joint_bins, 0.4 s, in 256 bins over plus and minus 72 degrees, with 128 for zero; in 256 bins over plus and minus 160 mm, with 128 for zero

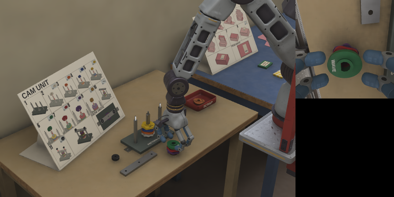R joints -55 35 122 0 24 57, 555 376 819, -1 0 -100, 100 -5 -1, 48, tips 18 -32 130, 18 32 131, -18 32 131, -18 -32 130. Torso joints 394. Base. Camera -290 1374 1746, 61 -62 -49, -71 -70 1

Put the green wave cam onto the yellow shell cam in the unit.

128 129 128 128 127 129 99 128 128 128 128 128 128 128 128 128 128 128 128 128 128 128 128
